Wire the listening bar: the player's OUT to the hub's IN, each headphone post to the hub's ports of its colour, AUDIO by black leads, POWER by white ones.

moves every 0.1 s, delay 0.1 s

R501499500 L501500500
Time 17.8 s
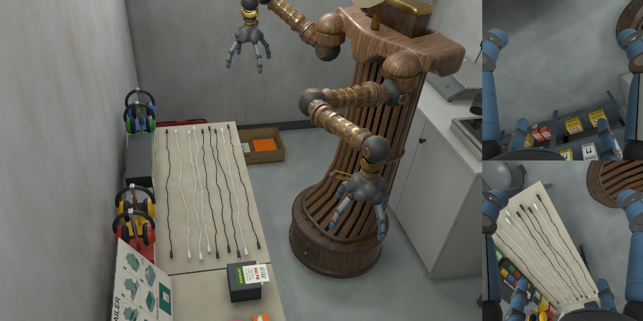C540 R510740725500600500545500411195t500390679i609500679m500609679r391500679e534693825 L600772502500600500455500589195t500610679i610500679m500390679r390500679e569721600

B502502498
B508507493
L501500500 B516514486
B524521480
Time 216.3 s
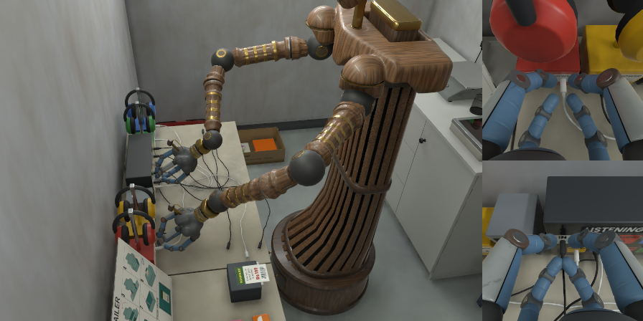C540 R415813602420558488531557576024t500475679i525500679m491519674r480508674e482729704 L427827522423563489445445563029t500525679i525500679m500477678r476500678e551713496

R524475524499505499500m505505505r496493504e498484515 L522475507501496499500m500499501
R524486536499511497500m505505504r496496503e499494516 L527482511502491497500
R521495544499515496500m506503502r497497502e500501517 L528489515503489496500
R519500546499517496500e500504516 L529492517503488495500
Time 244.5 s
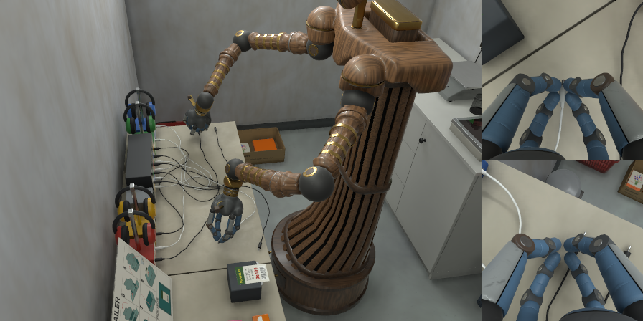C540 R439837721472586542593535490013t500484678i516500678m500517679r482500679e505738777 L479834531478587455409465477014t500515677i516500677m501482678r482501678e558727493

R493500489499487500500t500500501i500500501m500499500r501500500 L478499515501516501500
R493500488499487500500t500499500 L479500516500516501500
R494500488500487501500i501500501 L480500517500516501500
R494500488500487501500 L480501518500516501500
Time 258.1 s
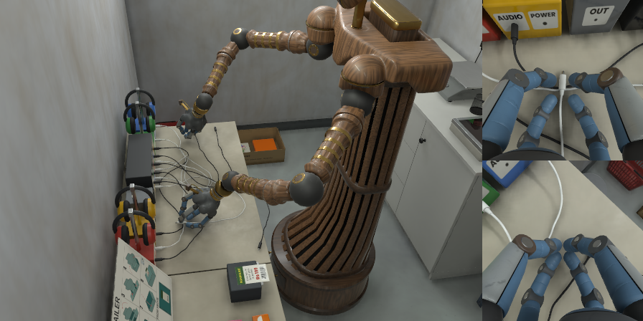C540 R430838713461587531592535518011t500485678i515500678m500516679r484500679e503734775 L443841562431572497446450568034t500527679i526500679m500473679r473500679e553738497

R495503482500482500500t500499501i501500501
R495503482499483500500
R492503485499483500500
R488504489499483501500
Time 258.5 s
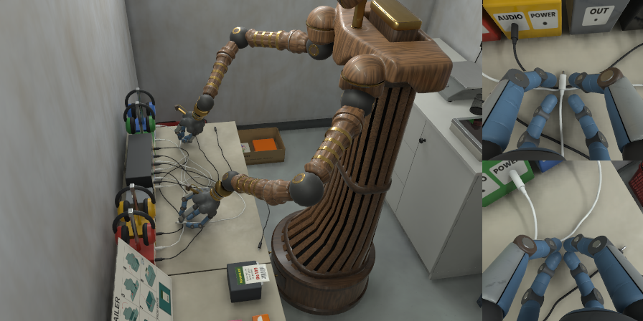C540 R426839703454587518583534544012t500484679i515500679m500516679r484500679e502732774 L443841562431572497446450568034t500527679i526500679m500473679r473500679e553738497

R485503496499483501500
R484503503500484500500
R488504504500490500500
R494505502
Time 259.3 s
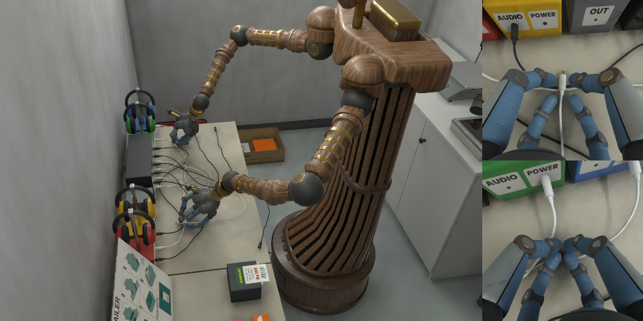C540 R418843702451587506569535564012t500484679i515500679m500516679r484500679e502730775 L443841562431572497446450568034t500527679i526500679m500473679r473500679e553738497

R504493503500508500500t500497500i503500500m500502500r498500500 L496502500500503500500t500497500i498500500m500502500r503500500
R506487507500516500500t500492500i509500500m500508500r492500500 L492505500499506500500t500495500i496500500m500505500r505500500
R508486510500519500500t500491500i509500500m500509500r491500500 L495506501499505500500t500495500i496500500
R510489512501519500500 L501506501t500495500i495500500m500505500r505500500
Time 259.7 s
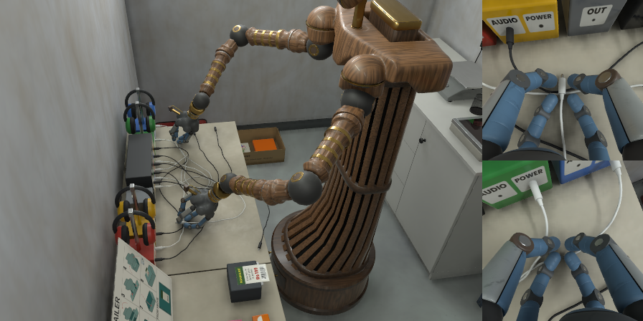C540 R420839704452587513578535552020t500479679i520500678m500519679r480500679e502730775 L440842562430572500449451571028t500523679i524500679m500476679r476500679e552737498

R511491513501519500500 L503504501t500495500i495500500m500505500r505500500
R511493513501519500500 L503503501t500495499i495500500m499504500r504499500
R511495514500519500500 L503503501t500494500i495500500m498504501r504499501
R510496514500519500500e498504496 Lt500495500i495500500m498504501r504499501
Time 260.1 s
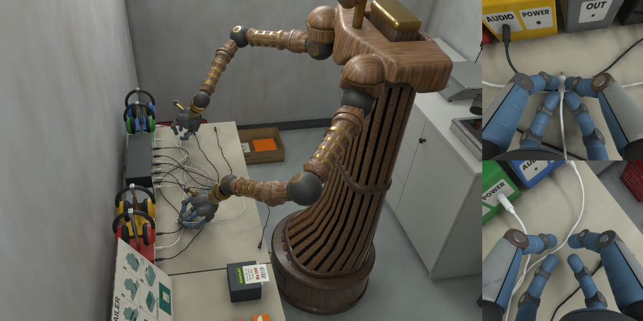C540 R424836710457587525588535531030t500475679i524500679m500525679r475500679e502731774 L441844562430572500450451571016t500518679i519500679m502482678r482501678e551738498

R511497515501519500500 L502502501t500496500i495500500m498503501r503499501
R511497515501518500500 L502502500t500499500i499500500m497500500r501498500
R511498515501518500500 Lt500496498i494500497m497505497r505498497
R511500515501519500500 L501500501t500492496i489500494m497510495r511498494
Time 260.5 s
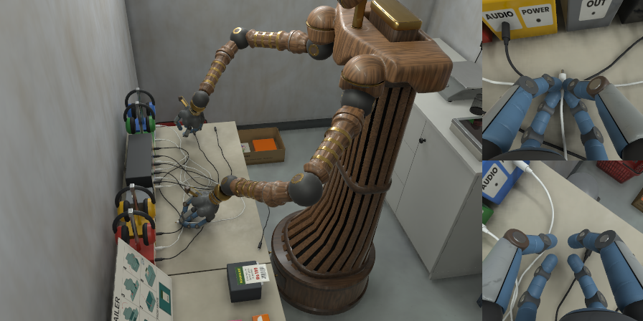C540 R429835716465587536593535505030t500475679i525500679m500525679r475500679e502733774 L441844562430572500450451571008t500513679i515500679m503486679r487502679e552739498

R511501514500519500500 L501494501t500489494i485500491m497514492r515498491
R511501514500519500500 L502487500m497514492
R511503514501519500500 L505478496500496500500i490500494e503491496
R511506513501517499500 L508474493500492500500e504489495
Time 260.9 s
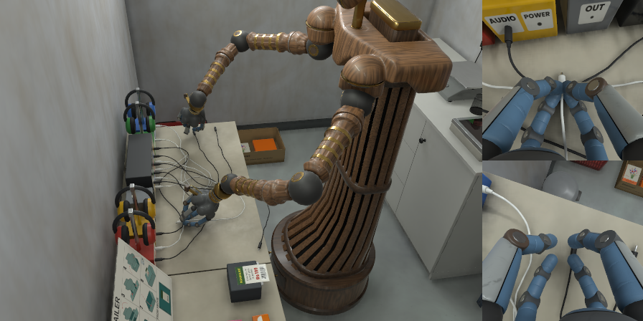C540 R434835723477587544591535478030t500475679i525500679m500525679r475500679e503737774 L442842562430572500450451571002t500509677i509500676m503488678r488503678e552736498

R509510511500511500500 L507482495500494500500e501493498
R507513509500505500500 Lr514498492e498498501
R504515505
R501515501
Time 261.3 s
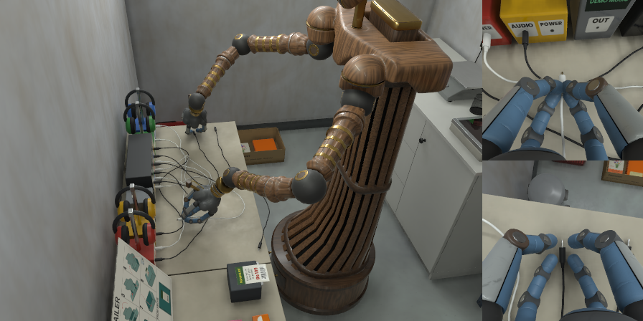C540 R438840728486587548586535462030t500475679i525500679m500525679r475500679e505741774 L444835560431572495444451567003t500510678i510500676m503487678r488502678e554733496

R501510500
hold
hold
Rm499502501r498501501 Lt500499500i501500501m497503499r503498499
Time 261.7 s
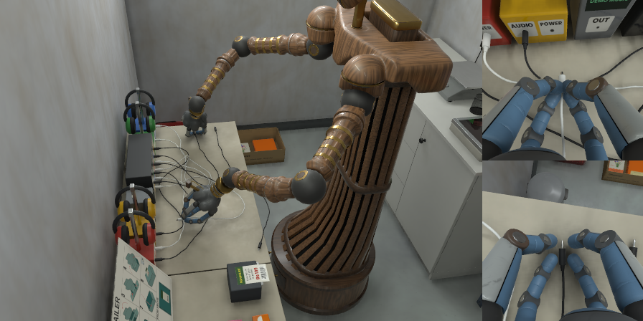C540 R438844728486587548586535463029t500475679i525500679m501524678r476499678e505744774 L444835560431572495444451567004t500510678i510500676m503487678r488502678e554734496

Rt500503500i498500500m499499501r501501501 Lt500496498i496500498m497508496r508498496
R501502500t500505500i496500500m499496501r503501501 Lt500492495i490501494m497514492r513498492
R501503500t500505500r504501501 Li488501493r514498491
R501504500t500505500i495500500m499496501r504501501 Li489501494r513498492
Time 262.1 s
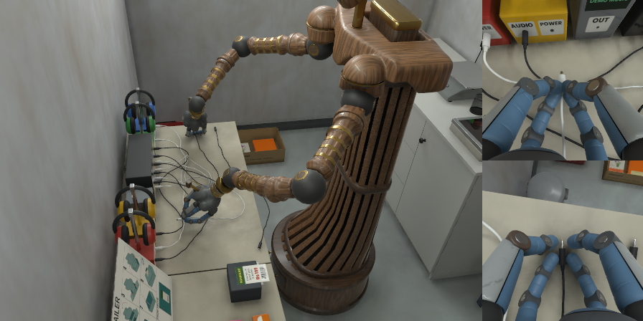C540 R438844728485587548586535463024t500477679i523500679m501521678r478499678e505744773 L444835560431572495444451567003t500510678i511499677m503487678r488502678e554734496

R501505500t500505500i495500500m499497501r504501501 Lm497514492r513498492
Ri495500500m498502501r497502501
Rt500502498i497500498m497499499r501503499 Lr514498492
R501503502t500501498i498500498m496498499r501503499
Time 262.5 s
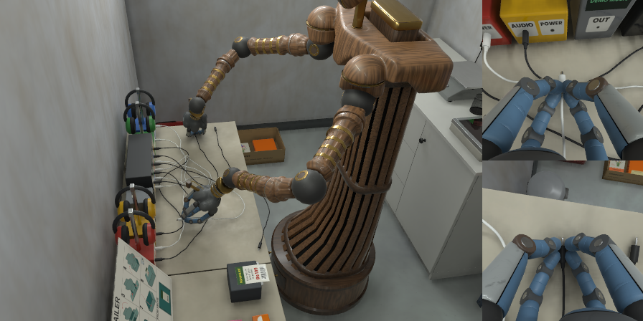C540 R438845727485587548586535463012t500483679i518500679m504516678r485497678e504744773 L444835560431572495444451567004t500510678i510499677m502487678r488502678e554734496

hold
R501499501
R500497501500499500500
R497497496500492500500
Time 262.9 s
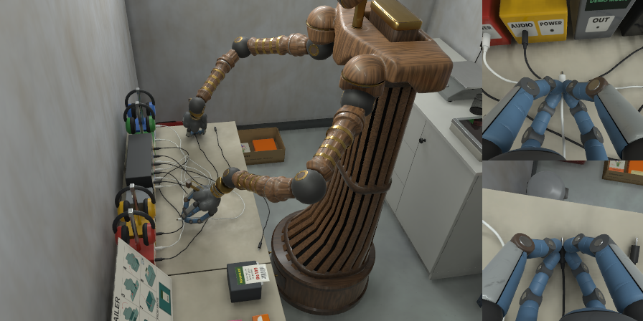C540 R438845727485587548586535463011t500484677i516500677m503515678r484497677e504744773 L444835560431572495444451567004t500510678i510499677m502487678r488502678e554734496

R494498490500485500500
R493498487500481500500e495489498
R494499487500481500500
R494499487500481501500
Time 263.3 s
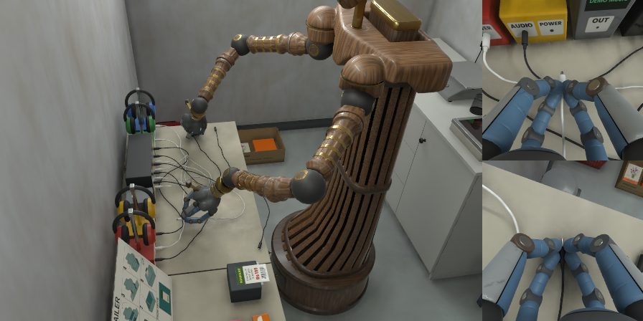C540 R435844723476587544592535483012t500484677i516500677m502516678r483497678e503741773 L444835560431572495444451567004t500510678i510499677m502487678r488502678e554734496

R494499487499481501500
R496499486499481500500
R496499486500481500500
R497499486500481500500
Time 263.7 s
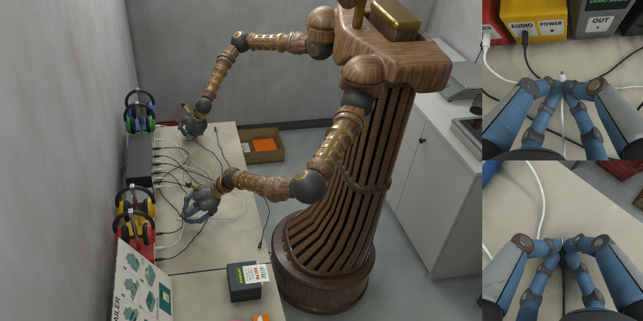C540 R431844716464587535593535510012t500484677i516500677m502516678r483497678e503738774 L444835560431572495444451567004t500510678i510499677m502487678r488502678e554734496

R498499486499481500500
R498499485499481500500
R499499485499481500500
R500499485499481500500
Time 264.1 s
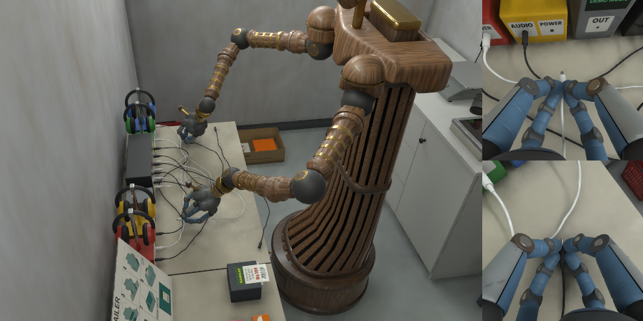C540 R430844709456587523586535536012t500484677i516500677m502516678r483497678e503734775 L444835560431572495444451567004t500510678i510499677m502487678r488502678e554734496

R500499485500482500500
R501499485500482500500
R501499486499482500500
R501499492499489500500
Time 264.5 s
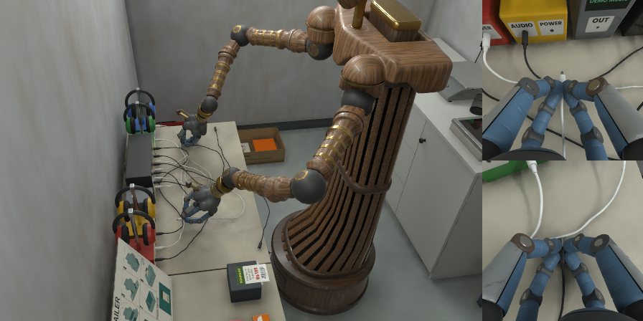C540 R429844702451587510573534559012t500484677i516500677m502516678r483497678e503730776 L444835560431572495444451567004t500510678i510499677m502487678r488502678e554734496

hold
hold
hold
R499502500
R498505499
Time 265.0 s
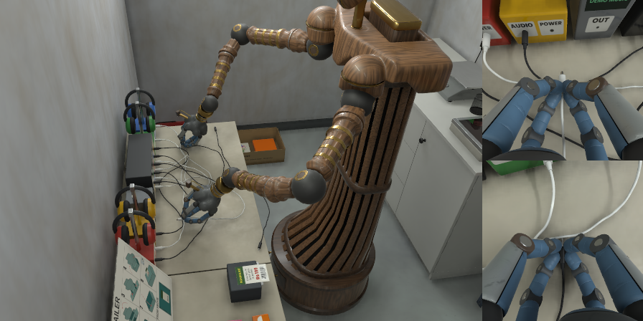C540 R429844701451587506569535563012t500484677i516500677m502516678r483497678e503729777 L444835560431572495444451567004t500510678i510499677m502487678r488502678e554734496

hold
R500502500
R500497501
R499491501
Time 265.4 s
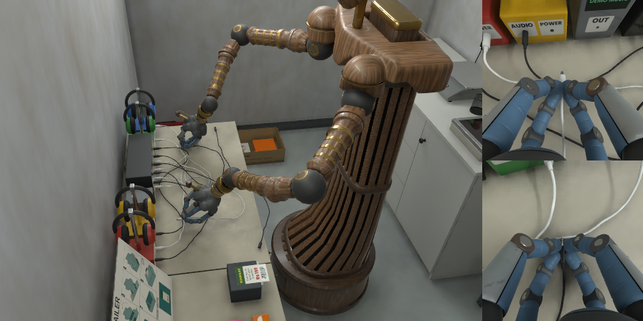C540 R428845700451587506569535563011t500484677i516500677m504515677r485497677e503729776 L444835560431572495444451567004t500510678i510499677m502487678r488502678e554734496

R497488501
R496489501
R491493501
R485497502
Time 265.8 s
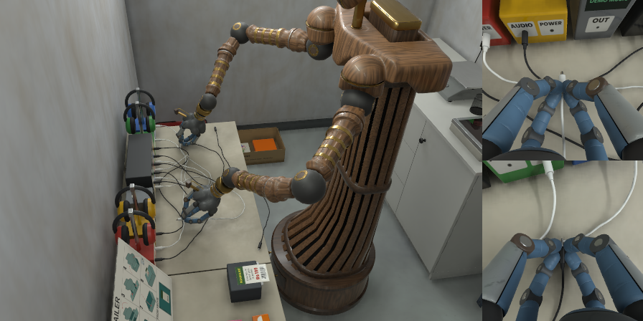C540 R427841701451587506569535563012t500484677i516500677m502516678r483497678e503726777 L444835560431572495444451567004t500510678i510499677m502487678r488502678e554734496

R484500502
R488501502
R493503502
R497504501
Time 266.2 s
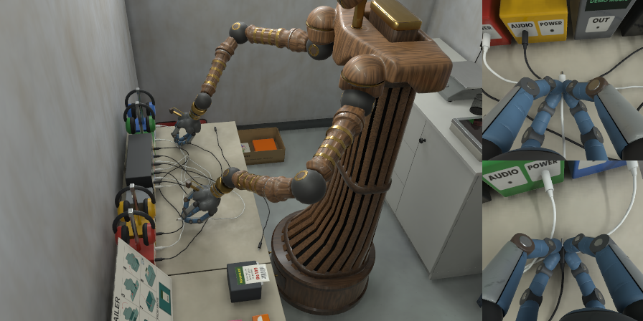C540 R420841702451587506569534563012t500484677i516500677m502516678r483497678e501726774 L443835560431572495444451567004t500510678i510499677m502487678r488502678e554734496

hold
R501500500
hold
hold
hold
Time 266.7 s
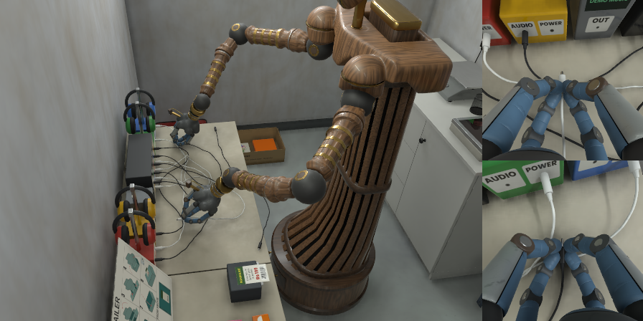C540 R419843702451587506569535563012t500484677i516500677m502516678r483497678e501727774 L444835560431572495444451567004t500510678i510499677m502487678r488502678e554734496

R501499499t500497501i503500500m498501499r499503499
Rt500492501i508500501m498507500r494503500
R500499500t500490502i510500502m498510501r491502501
R500498500500499502500t500491501m499509501r492501501
R502496500500499504500t500494501i505500501
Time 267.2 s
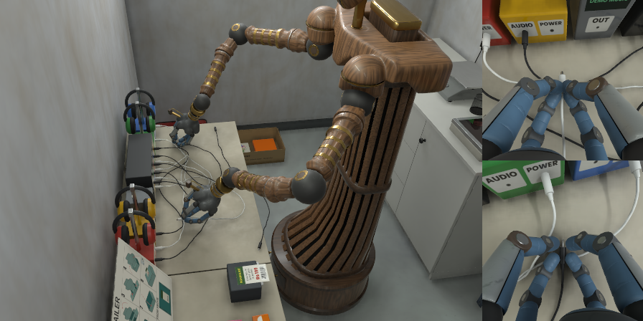C540 R419843702451587506569535563024t500478678i522500678m500521678r478500678e501727774 L444835560431572495444451567004t500510678i510499677m502487678r488502678e554734496

R512496498501499508500t500496500m500502500
R521496495501499512500
R520498496501498514500t500499500
R513501498501498514500t500501500
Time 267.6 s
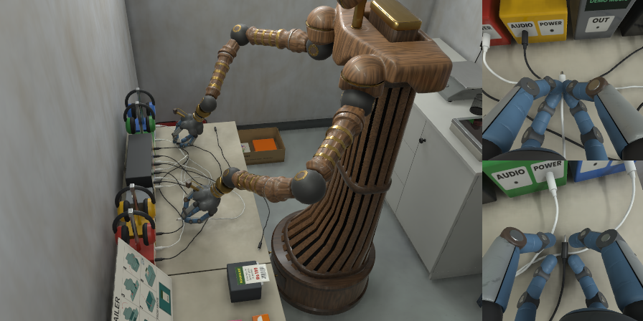C540 R422841701443582506565540565035t500472679i526500679m500527679r473500679e504730777 L443835560431572495444451567004t500510678i510499677m502487678r488502678e554734496

R507502499501499509500t500502500
hold
R501499500500500501500
hold
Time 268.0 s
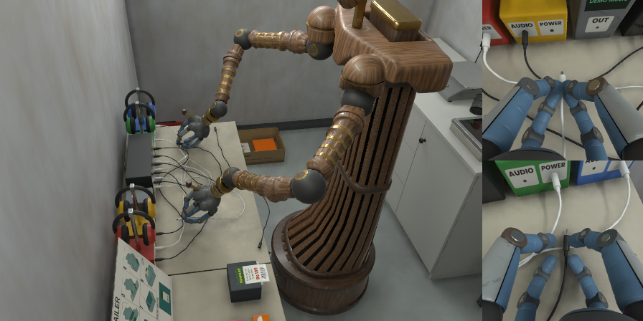C540 R426841700431572506557549567034t500473679i527500679m500527679r473500679e507736779 L444835560431572495444451567004t500510678i510499677m502487678r488502678e554734496

R501499501
hold
hold
R497500503500503500500t500505500i495500500m500495500r505500500
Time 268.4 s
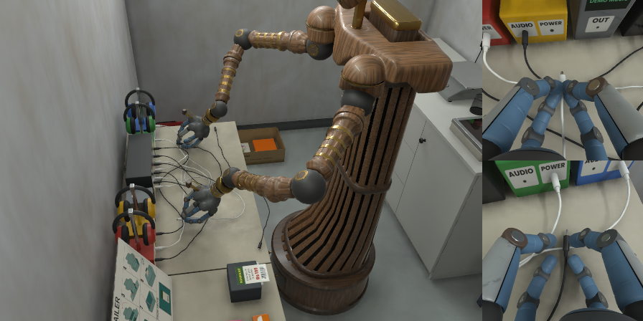C540 R426841700431572506557549566033t500473679i527500679m500527679r473500679e507736779 L444835560431572495444451567004t500510678i510499677m502487678r488502678e554734496

R494502505500506500500
R497505503t500505500i495500500m500495500r505500500
R500508501t500505500i495500500m500495500r505500500
R502507500t500505500i495500500m500495500r505500500
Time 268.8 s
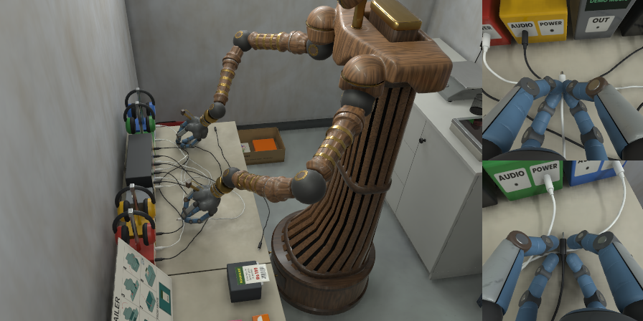C540 R424842701431572510560549563024t500478679i522500679m500522679r477500679e506738778 L444835560431572495444451567004t500510678i510499677m502487678r488502678e554734496

R503504500t500505500i495500500m500495500r505500500
R503503500500501500500t500505500i494500499m499496500r504501500
R503502500t500505500i494500500m498496501r504502501
R502502500t500500499i498500499m498500500r500502500
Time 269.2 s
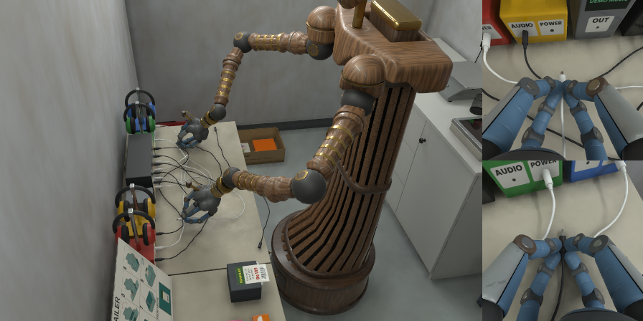C540 R425844701431572510561549563010t500485679i516500679m502515678r485498678e506740777 L444835560431572495444451567004t500510678i510499677m502487678r488502678e554734496

R502502501t500502498i496500497m498496497r503502497
Rt500505496i491500494m497492494r508503494
R502499501t500509495i487500492m497487493r513503493
R501493501
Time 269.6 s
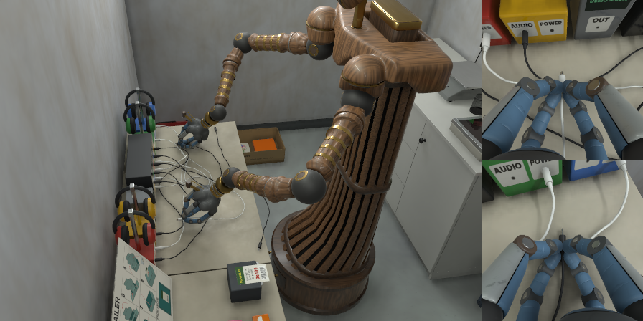C540 R425845701431572510561549563006t500487677i512500677m502513677r487497677e506740777 L444835560431572495444451567004t500510678i510499677m502487678r488502678e554734496

R501487500500498500500
R502479495500492500500
R502474491500487500500
R502482493500490500500
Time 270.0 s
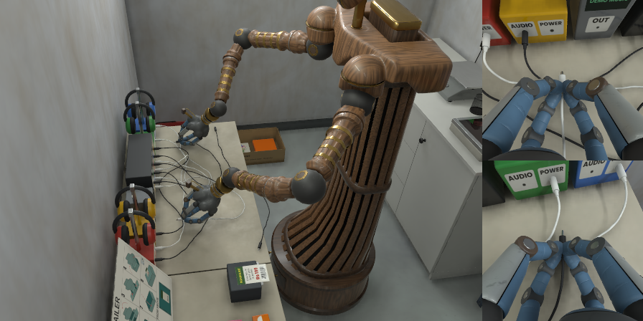C540 R425838699431572505555549568003t500490676i509500675m503512678r487497677e506735779 L444835560431572495444451567004t500510678i510499677m502487678r488502678e554734496

R501493498
Rt500504498i493500497m498490494r510503494
Rt500503499i496500498m498492495r508503495
Ri495500498
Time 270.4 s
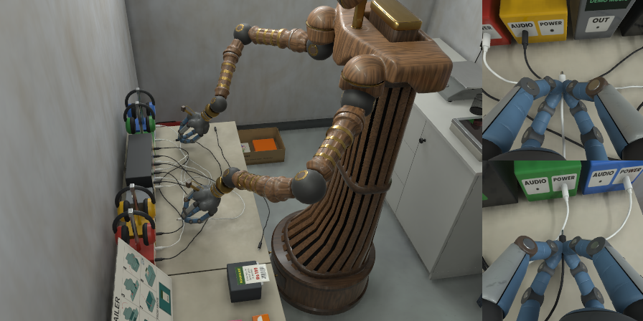C540 R425835698431572501551549571004t500489676i510501676m503513678r487497677e507730781 L444835560431572495444451567004t500510678i510499677m502487678r488502678e554734496

hold
R500496498499499501500 L500496499500499501500
R494486488499497504500 L493484495500498504500
R487479479499494507500 L485476492499497507500
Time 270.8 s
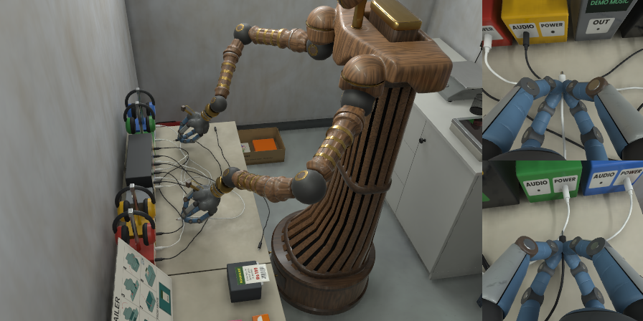C540 R425835697430572500551549571004t500489677i510501676m503513677r488497677e507730781 L443835560430572495444451567004t500510678i510499677m502487678r488502678e554734496

R478486477500493508500 L477486491499497508500
R472500482500493508500t500504498i494499497m497491496r508503496 L472503492499497508500
R471516489499494508500t500505497i493499496m497490495r509503495 L472518494499497507500
R474523496499495507500t500506497i491499495m497489494r511503494 L477522497499497507500
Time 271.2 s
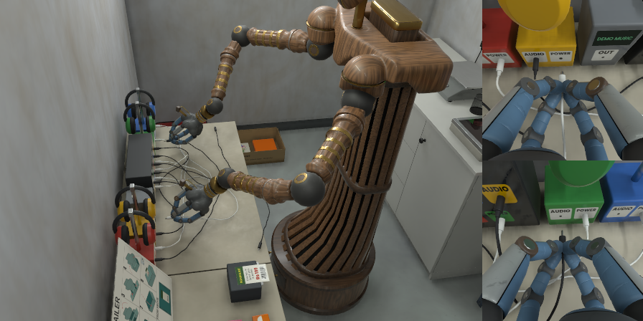C540 R416830689424564493538554575004t500489677i510501676m503513678r488497677e504731777 L434830556424564491447446565004t500510678i510499677m502487678r488502678e553737497

R486515499499497504500t500507496i490500494m497487492r512503493 L488514499
R498504501499498502500
hold
L502499501
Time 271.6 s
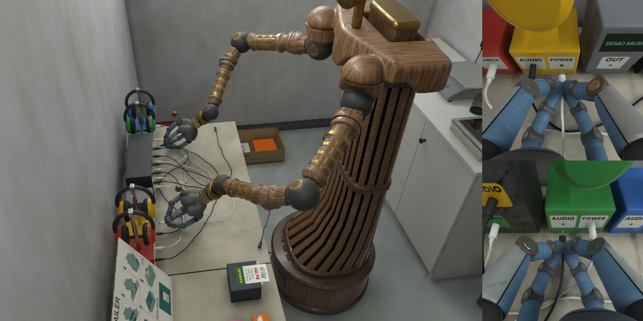C540 R408836687420559488531557576004t500489677i510501676m502513678r488497677e504738775 L427836555420559488448443564004t500510678i510499677m502487678r488502678e552746500

hold
hold
R500501500 L499500500
R500500500
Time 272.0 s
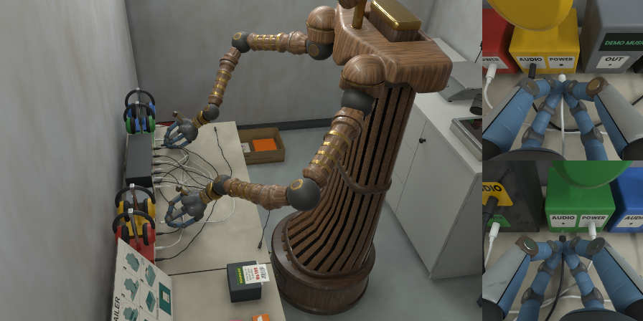C540 R408836687420559488531557576004t500489677i510500676m502513678r488497677e504739775 L427836555420559488448443564004t500510678i510499677m502487678r488502678e552747501

L500499501
Rt500505497i492500496m498489494r510502495
Rt500503498i494500497m498491495r508503496 L501499500
hold
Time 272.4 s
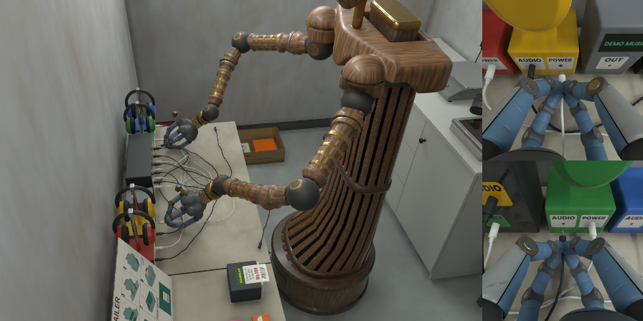C540 R408836687420559488531557576004t500489677i510500676m502513678r487497677e504739775 L426836556420559488449443564004t500510678i510499677m502487678r488502678e551747501

R497500500t500504498 L498499499
R490501499m498490495r509503495 L493498497
R489502499t500506497i492500495m498488494r511503494 L492500497
R493503500t500507496i490499494m498487493r512502493 L494502498
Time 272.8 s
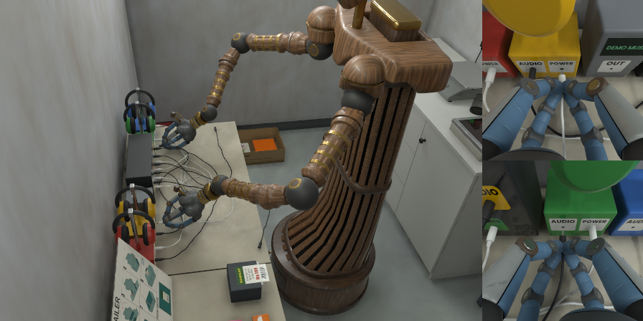C540 R406837687420559488531557576005t500489677i510501676m502513678r487498678e503739774 L425836555420559488449443564004t500510678i510499677m502487678r488502678e550746501

R496503500m498486492r513502493 L497502499
Rt500505497i492500495m498488493r510503494 L499500500
R499498500 L500498501
R499497500t500505497i492498495r510504494 L499497500
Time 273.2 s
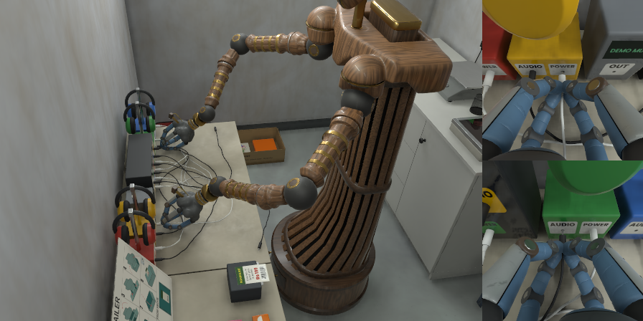C540 R403838687420559488531557576003t500490677i510502676m503512678r489496677e503740772 L423837554420559488448443564004t500510677i510499677m502487678r488502678e549747502

R498497500 L498498500
R498499500t500506496i490499494m498487492r512503493 L498499500
Rr512503493
Rm498486492
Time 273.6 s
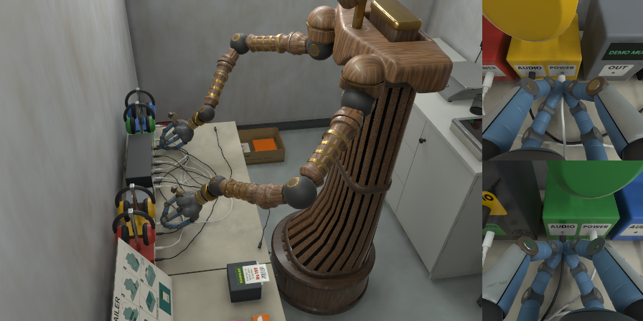C540 R403838687420559488531557576004t500490677i510501676m502513678r488497677e502739772 L422837554420559488448443564004t500510678i510499677m502487678r488502678e549746502

hold
hold
L497500498
L496501497
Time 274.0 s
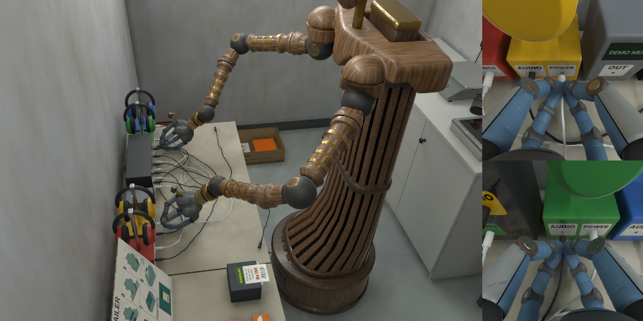C540 R403838687420559488531557576004t500489677i510501676m502513678r487497677e502739772 L422837554420559488448443564004t500510678i510499677m502487678r488502678e549746502

hold
hold
Lt500492496
hold
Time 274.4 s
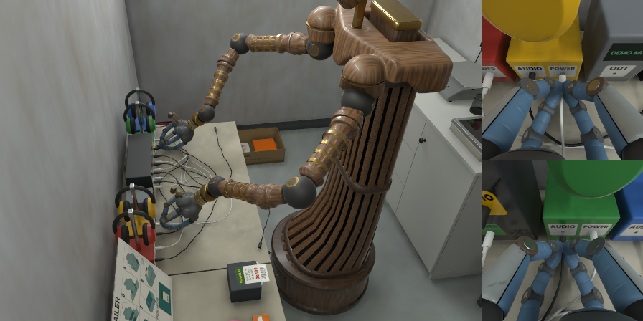C540 R403838687420559488531557576004t500489677i510501676m502513678r487497677e502739772 L422837554420559488448443564003t500510677i510499677m502487678r489503678e548746503

R499499500 L497499498
R499498500 L495499498
R498496501 L494499498e497505504
R497497501 L492498498t500493496m498514492r512497493e497505504
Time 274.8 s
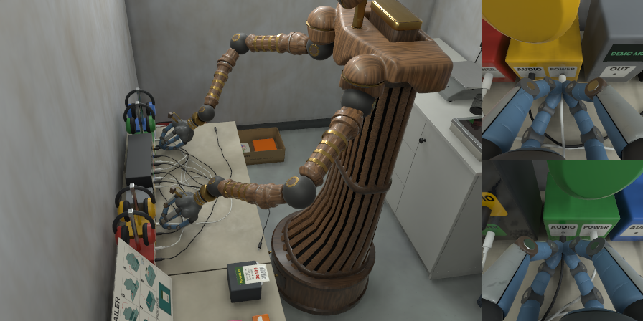C540 R403837687420559488530557576004t500489677i510501676m502513678r487497677e502739772 L421837554420559489448443564003t500509677i510499677m502486678r489503677e548746503

R496499500 L491499497e494503505
R495500500 L491499497t500495497i492502496m499512494r510497495e493501505
R493499500 L492499497t500494496i492502495m499513493r511498494e494502505
R492498500 Lt500497498i496502498m499508496r506498497e494502505
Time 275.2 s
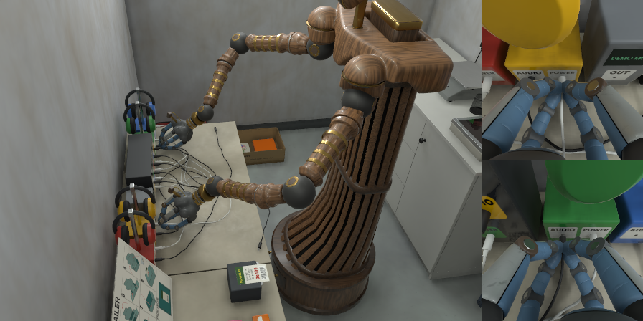C540 R401837687420559488531557576004t500489677i510501676m501513678r487497677e501739771 L420837554421560489448443564005t500509678i510498677m501485679r488502678e548747503

R492499500 L492500497
R491500500
R491499499 Lt500497498r508499497
R490498500t500504498i493499497m499489494r510502495
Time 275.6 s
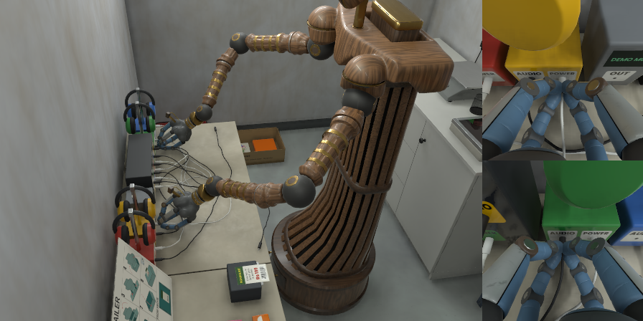C540 R400837687420559488531557576004t500489677i510501676m501513678r487498677e501738770 L419837554421560489448443564006t500510678i510499677m500485679r487501678e547746504

R488499500t500502499i497499499m499493496r506502497
hold
Rt500502499
hold
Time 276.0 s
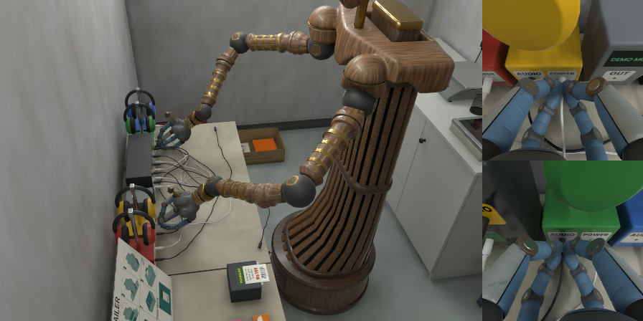C540 R400837686421560488531557576006t500489677i510501677m500515678r486499678e500737770 L419837554421560489448443564006t500510678i510499677m500484679r487501678e547746504

hold
Rm500492497
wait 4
R489500500500501502500
hold
hold
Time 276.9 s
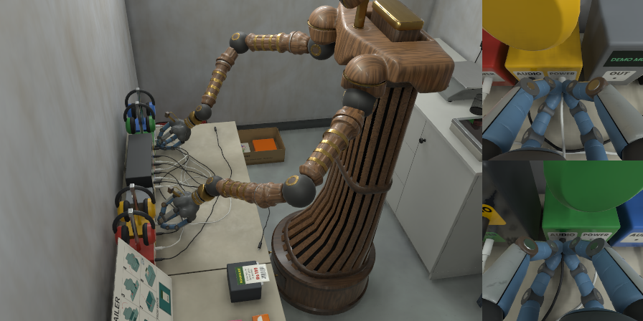C540 R400837686421560488531557576007t500489677i510501677m500515678r485499677e500737769 L419837554421560489448443564006t500510678i510499677m500484679r487501678e547746504

hold
hold
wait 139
R493500501t500501500i498499499m500493497r506501498 L495501498t500498499i498501498m500508496r506499497
R496500501t500495501i505499501m500500499r499501500 L498501498t500505500i504501500m500501498r499499499
